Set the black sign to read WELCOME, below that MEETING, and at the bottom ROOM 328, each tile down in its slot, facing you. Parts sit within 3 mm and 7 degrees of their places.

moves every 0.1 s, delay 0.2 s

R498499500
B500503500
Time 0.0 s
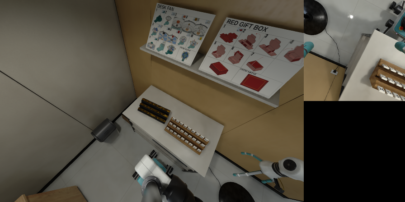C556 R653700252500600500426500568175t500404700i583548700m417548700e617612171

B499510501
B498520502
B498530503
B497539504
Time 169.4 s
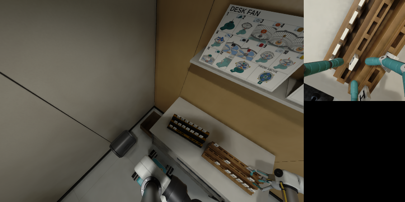C556 R696747235500600500567500574044t500473700i525514700m475514699e627663173

R498514500t500506500i489494500m510494500
R498508500t500506500i495497500m508495500
R498502500t500504500i495497500m504498500
Rt500507498i494496498m506497498
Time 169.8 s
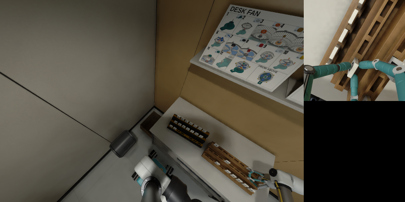C556 R696754235500600500567500574016t500487700i513508700m486508699e628664174

Rt500517493i480488491m519488491
Rt500525488i471482484m529482484
Rt500521491i477484488m522485489
R499497500t500518493i482486490m517487491
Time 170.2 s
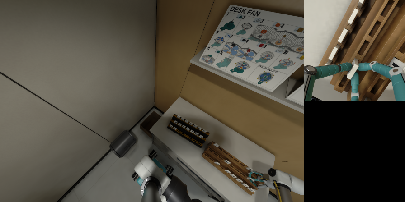C556 R696754235500600500567500574007t500489700i506506699m493506698e628664174

R499488500t500520492i479484488m520485489
R498478500t500521491m521484488
R495466503i478483487
R489460507t500522491i477483487m522484488
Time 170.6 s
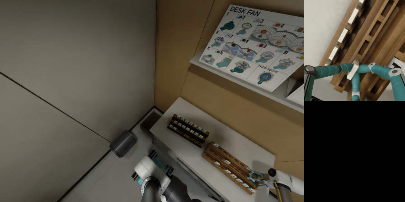C556 R696754235500600500567500574004t500490699i504506698m495506697e628664174

R475462518500499500500t500523490m523483487
R461470530t500524490i475482486m524483486
R449481540499498500500
R442489546m524482486
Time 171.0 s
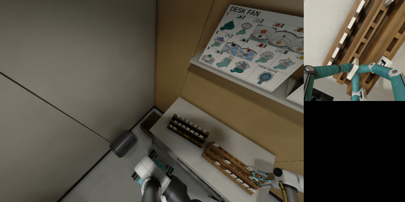C556 R692741238500600501567499574004t500490698i504506698m496506697e627661172

R439495549500498501500e505502512
R437499549500498501500e506503515
R437501549500498501500e507505519
R437503549500498501500e508506523
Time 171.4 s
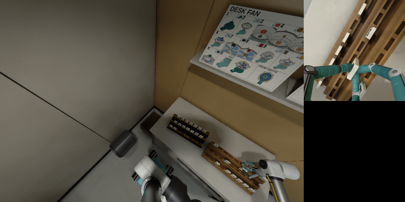C556 R671737256500600500565500576004t500490698i504506698m496506697e628661175

R438503549e509509530
R438503550501498500500e509510535
R438503549501498500500
R437503549501498501500
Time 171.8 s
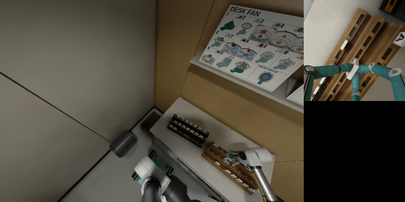C556 R649738274500600500563500577004t500490698i504506698m496506697e632664186

R438503549500498501500
R438503549500498501500
R438503549500498500500e501512556
R438503549501498500500e498511557
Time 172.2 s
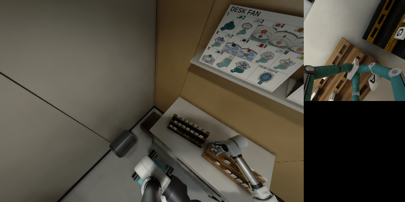C556 R630739289500600500562500579004t500490698i504506698m496506697e634668198

R438502549501498500500e494510561
R438504549e490512561
R438504549500498500500e485512564
R438507548500498500500e481512563
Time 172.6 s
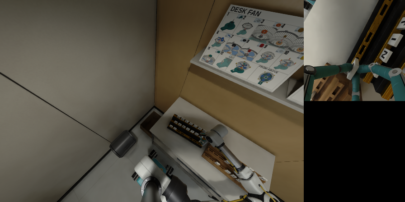C556 R608741307500600500560500580004t500490698i504506698m496506697e634672220

R439511547501498500500e476513561
R441517546501498500500e473514557
R449525540
R459531532
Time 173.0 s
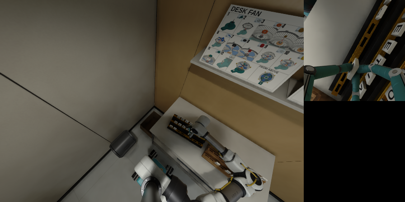C556 R587744325500600500558500582004t500490698i504506698m496506697e628677244

R475531519501499500500
R487526509
R495516502
hold
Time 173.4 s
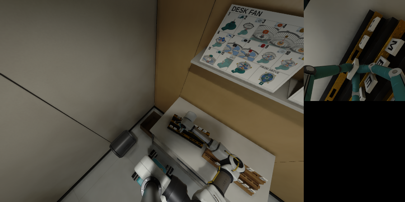C556 R572754337500600500557500582004t500490698i504506698m496506697e619683258

hold
hold
hold
hold
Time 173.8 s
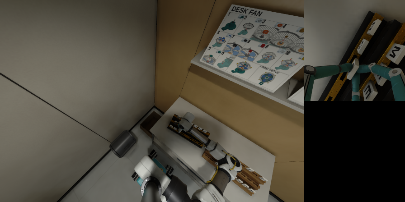C556 R571758337500600501556500583004t500490698i504506698m496506697e618685258

hold
R499500499t500523490i476481485
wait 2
R499499500
Rt500525489i474480484m525482485
hold
R498500500499500500500m526482485
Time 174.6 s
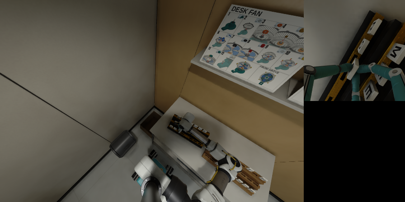C556 R571758337500600501556500583003t500490698i504506697m496506697e618686258

R497501501498499501500m526481485
R496503501497498502500
R497504501
R498505500
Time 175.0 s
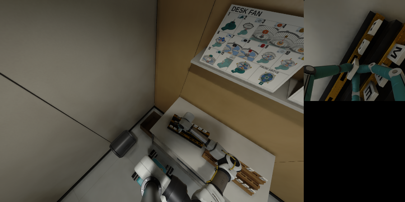C556 R571759337499600499556501583003t500490698i504506697m496506697e617686259

R498505500
R498505500
R499505500
R499505500
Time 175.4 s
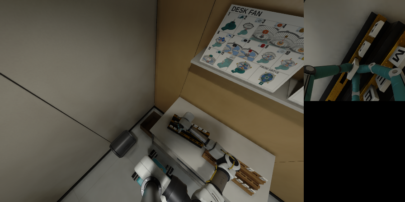C556 R570761337498600498555503584003t500490698i504506697m496506697e617686259

R499505499
R499505500
R499505500
R498505500
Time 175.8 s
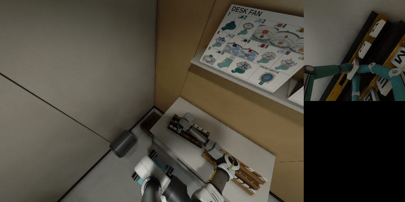C556 R570763337498600498555503584003t500490698i504506697m496506697e616688259

hold
hold
hold
R499499500t500517493i482486490m517487491
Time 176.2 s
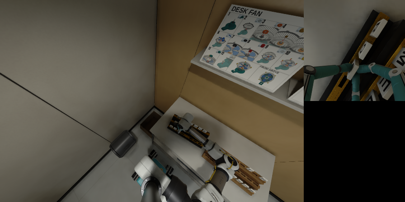C556 R570765337498600498555503584003t500490698i504506697m496506697e616688259

R499498500t500504498i496497498m504497498
Rt500499500i501500500m499500500
Rt500499500i501501500m499501500
Rt500499500i501501500m499501500
R499496500t500499500i502501500m498501500
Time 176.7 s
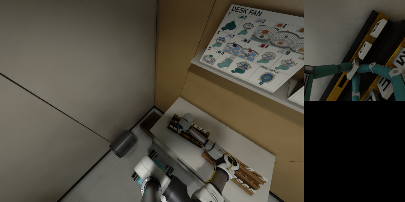C556 R570765337498600498555503584007t500488698i505507698m494507698e616688259

R499488500t500493500i508503500m493503500
R500478499t500486500i515506501m486505501
R505470494t500483501i518507502m482507502
R513467488501501499500i514505501e515481488
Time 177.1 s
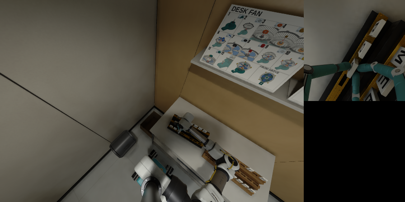C556 R570762337498600498555503584017t500483699i510509698m490509698e616688259

R527469477501502499500m492503501
R539474467501502498500i503501500
R549479460501502499500
R553483457501503499500
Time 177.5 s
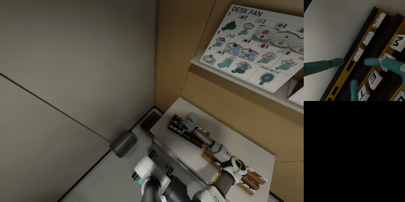C556 R577752332499600499556501583048t500469700i526515699m474515700e621682254

R555487456
R555489456500503500500e519486440
R555491456499503500500e515485440
R555491457e511485441
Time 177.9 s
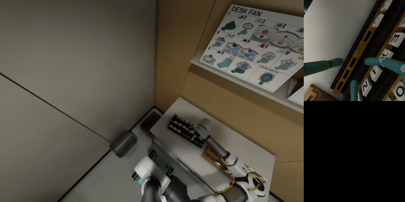C556 R596746317500600501558500581049t500469700i527516699m473515700e631678235

R555491456499503499500e507487443
R555492456e504486444
R555491456500503500500
R556491456500503500500
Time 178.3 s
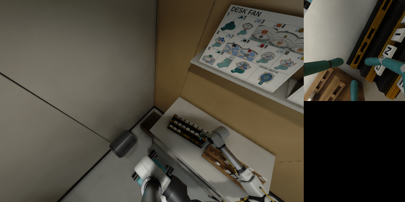C556 R619743299500600500561500579049t500469700i527516699m473515700e635671209

R556492456500503500500
R556493456499503499500
R555495456500503499500
R554498457
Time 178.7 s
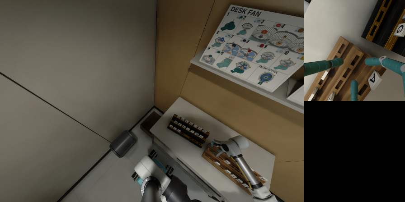C556 R637741285499600501564500577049t500469700i527516699m473515700e634668195

R549503461500502500500
R541508467499502500500
R528513477e496498487
R516514486e498499493
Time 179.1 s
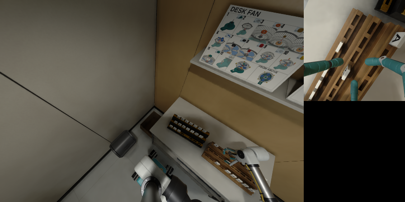C556 R656741271499600501566500575049t500469700i527516699m473515700e631665183

R506510494
R501504498500500499500
R499500500
hold
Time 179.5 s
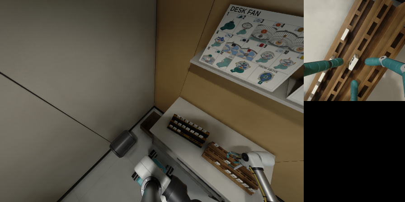C556 R662745265499600500567500574049t500469700i527516699m473515700e630664180

hold
R497507500t500506500i495497500m505497500
R496515501t500511500i491494500m510494500
R496521500t500512500i490494500m511494500
R497519501t500512500i490494500m511494500
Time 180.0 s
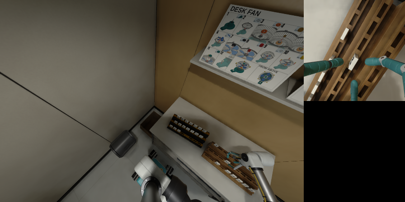C556 R662746265500600500567500574047t500470700i526515699m474515700e630665179

R498514500t500512500i490494500m510494500
R499508500t500504499i495497499m505497499
Rt500514495i483490493m517490493
Rt500524489i471483485m529483484
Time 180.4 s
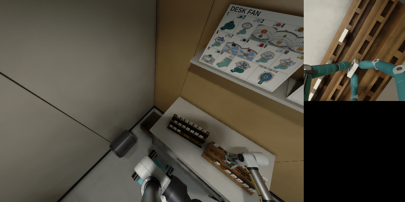C556 R662754266500600500567500574016t500486700i513507700m488507700e630667180

Rt500531486i466479481m534479480
Ri473480484m527479483
Rt500530487i473479484m527478484
R498497500t500529487i474478484m526477484
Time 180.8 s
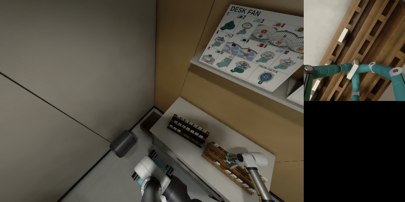C556 R662755265500600500567500574003t500489698i505505697m496506697e630667180

R498489500
R498479501t500528488i474477484m525476484
R495469503
R490465507
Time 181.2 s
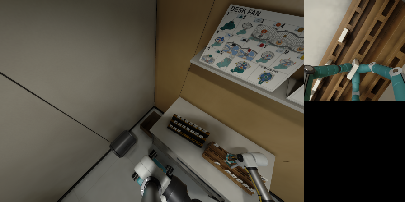C556 R662754265500600500567500574003t500490698i505505697m497505697e630667180

R477469517i475477484m524475483
R463478528500499500500
R451488539500498500500e507502525
R444495545500497500500t500529487i476477484m523475484e508505533
